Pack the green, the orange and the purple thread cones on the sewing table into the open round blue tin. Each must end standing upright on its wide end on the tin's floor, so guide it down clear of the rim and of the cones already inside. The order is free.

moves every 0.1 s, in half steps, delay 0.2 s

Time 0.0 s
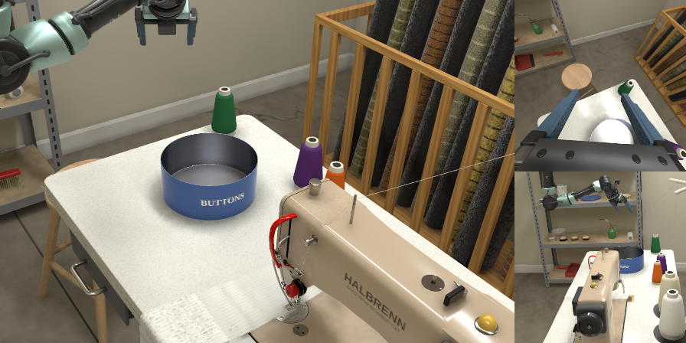C535 R456622532490574566599501515080e408593442

hold
R510508508497504500500
R523518520496510501500
R534528531491518502500
R539532537486526502500
R539532537486530502500
R535528536487530501500
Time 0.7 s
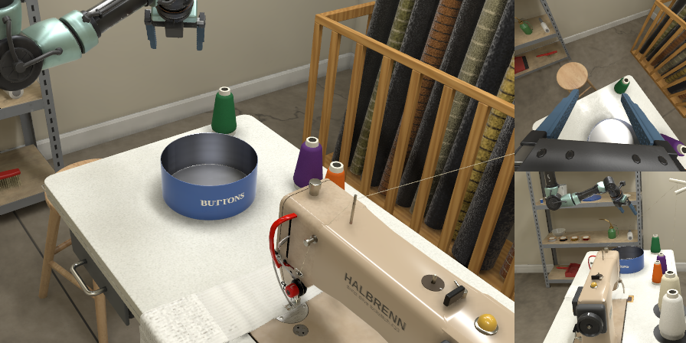C535 R461627537495578563600503504080e411593445

R534528534486530502500
R531528534484528503500
R531526534486528502500
R529526535484530501500
R525522531487526501500
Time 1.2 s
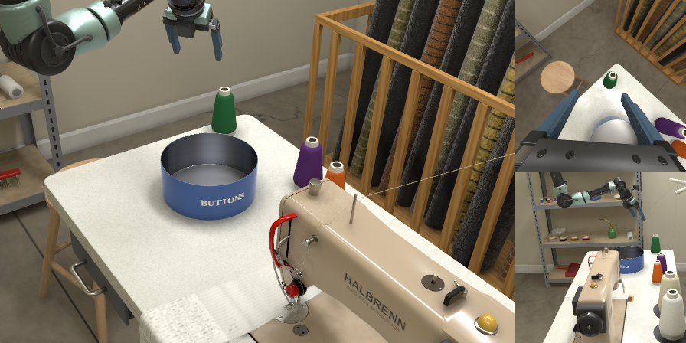C535 R471635547509586550597504476080e420592454

R521514524492518500500
R517512519494514500500e498490540
R517512519494514500500e483488550
R513516521493512501500e483484553
R517518525493514501500e488478559
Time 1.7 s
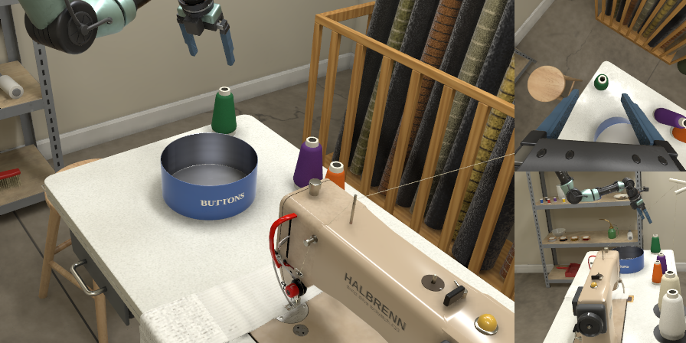C535 R477640555517591539590501457080e426588466

R517520528494512503500e491474559
R509512519e495482537
R501502504499502499500
hold
hold
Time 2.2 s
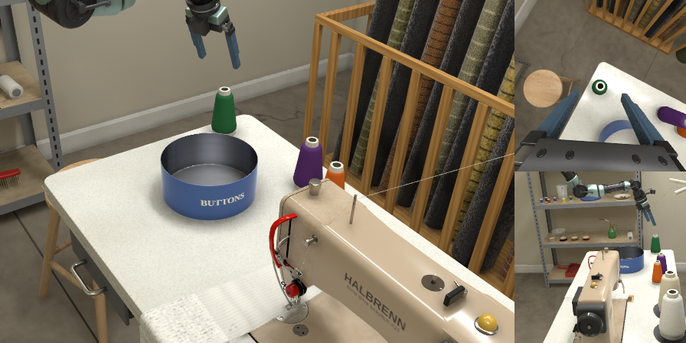C535 R481644560519593533586500449080e423583480

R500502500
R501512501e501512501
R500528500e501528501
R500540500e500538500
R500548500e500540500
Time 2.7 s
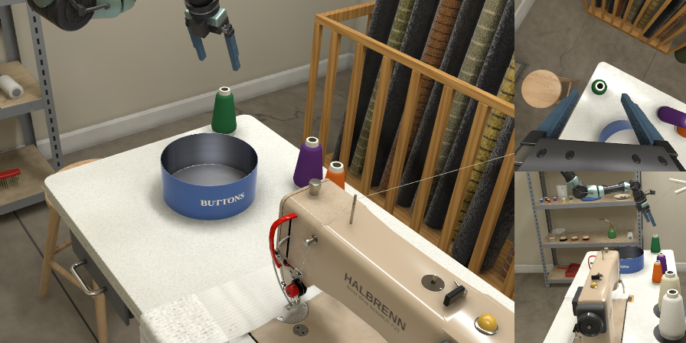C535 R481646560520593532586500448080e423584479

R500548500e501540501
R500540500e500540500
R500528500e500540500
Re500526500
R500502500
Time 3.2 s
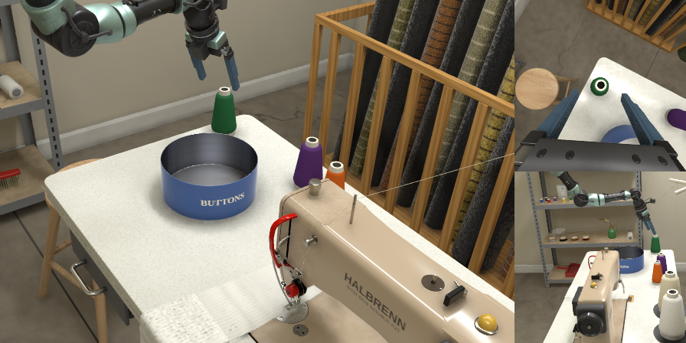C535 R481658560520593532586500448080e423595480

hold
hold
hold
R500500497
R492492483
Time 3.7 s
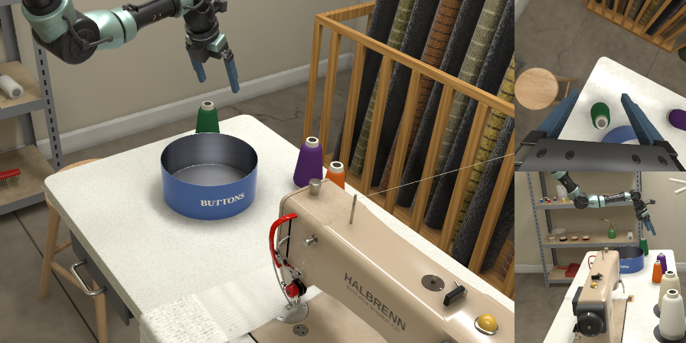C535 R481659560520593532586500449080e423598479

R483486464499502501500
R473492443e468526456
R467500433499502501500e460528447
R472506439e467520452
R482512457499500501500e479512465
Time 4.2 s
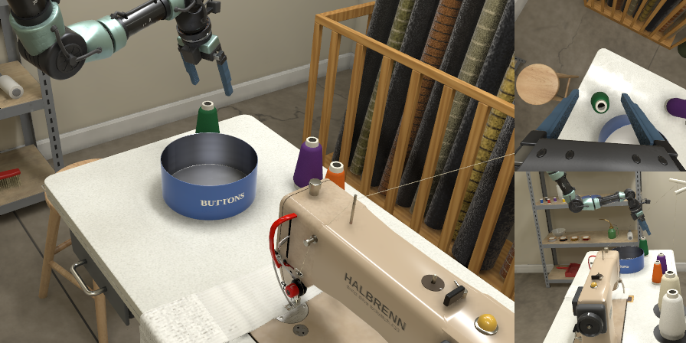C535 R476657551520593532585500448080e419602473

R491510478
hold
R500500500
hold
R500504500
R503522506
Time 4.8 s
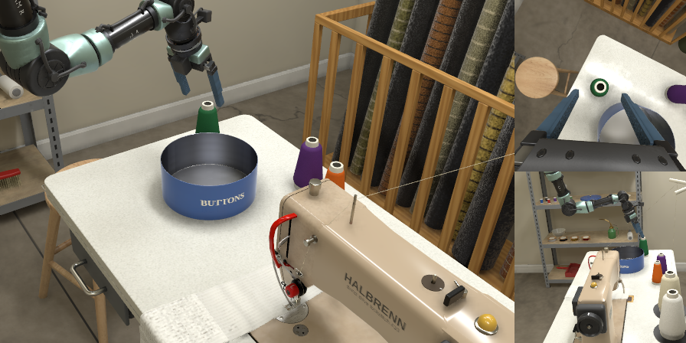C535 R473658543519593531585500447080e414605464

R507544510
R511558515
R510564518500500500488
R509552516
R507534510
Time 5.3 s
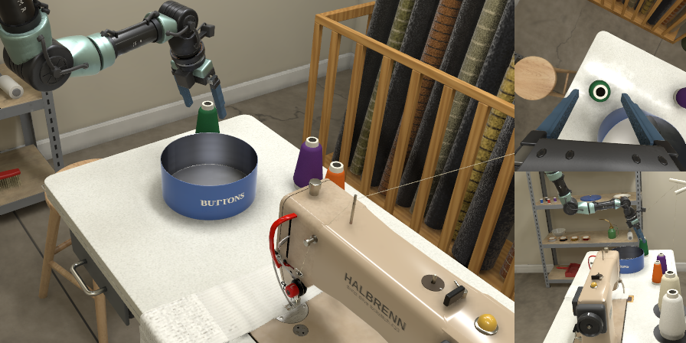C535 R475669545519593531585500447080e414604467

R504516504
R501504501
hold
R500500500500500500460
R500500500500500500460
R500500500500500500460
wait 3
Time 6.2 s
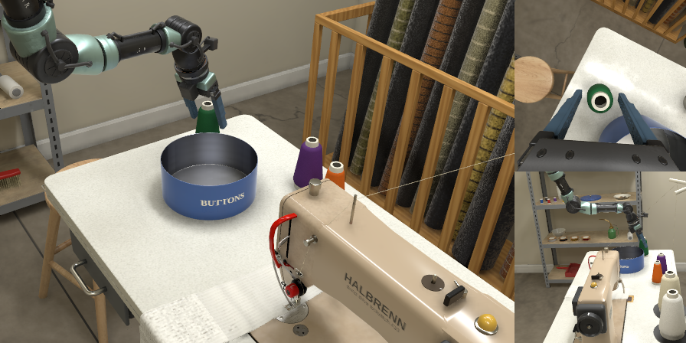C535 R476675548519593531585500447068e416603471

R500500500500500500460
R500500500500500500490
R500500500500500500490
R500500500500500500490
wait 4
R500476500
R499448499
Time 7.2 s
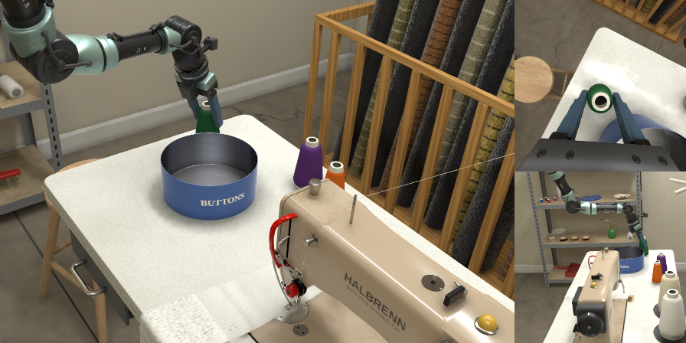C535 R476675548519593531585500447047e416603471

R499424496
R499408487
R500406473
R501414456500502500500
R501436432
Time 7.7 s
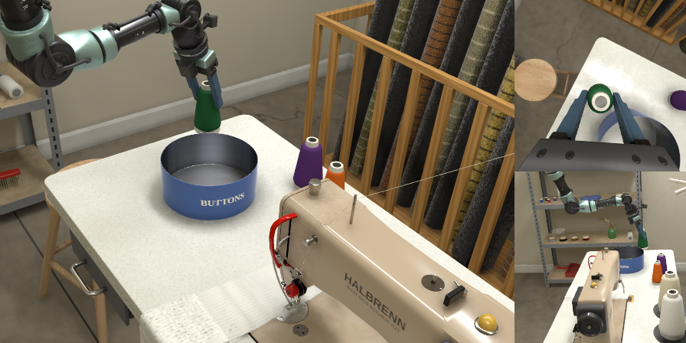C535 R476659546519593531585500447047e415604469

R499462415
R500486416499500501500
R500502425
R501510432
R500520446
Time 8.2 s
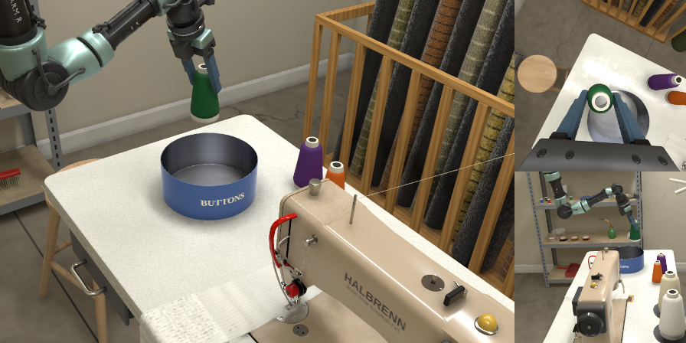C535 R475645528520593531585500447047e415607454

R499526463e494500460
R500518482e491500484
R500506494
hold
hold
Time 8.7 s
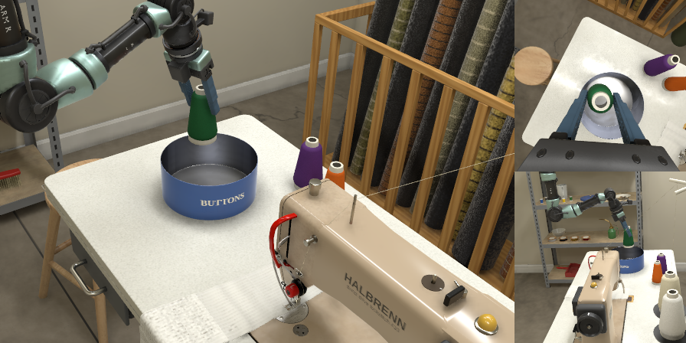C535 R475649515519593531585500447047e415608440

R500518500
R500542500
R500560500
R500572500
R500570500
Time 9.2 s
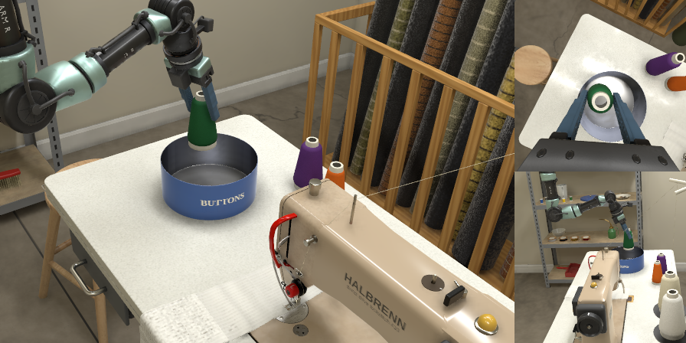C535 R475654515519593530585500447047e415608440

R500560500
R499546499
R500530500
R501520499
R500512500500500500515
